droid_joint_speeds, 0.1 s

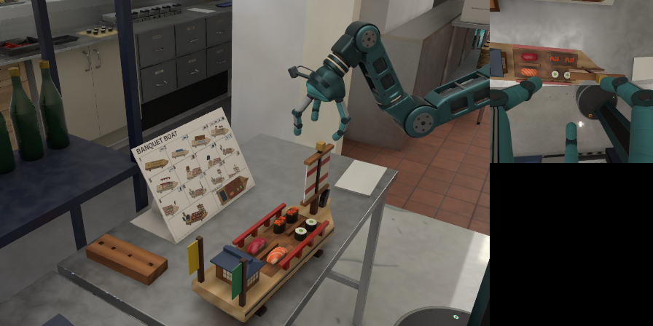R joints 2 58 90 6 -106 160, 640 -25 379, 7 -15 -99, -95 -32 -2, 92, tips 0 -55 152, 47 27 153, -47 27 153. Torso joints 723. Base. Camera 994 1005 831, -15 -87 -46, -99 15 2

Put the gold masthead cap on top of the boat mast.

[-0.42, 0.17, -0.28, -0.41, 0.33, -0.20, 0.36, 0.000, 0.000, 0.000, 0.000, 0.000, 0.000, 0.000, 0.000, 0.000, 0.000, 0.000, 0.000, 0.00]
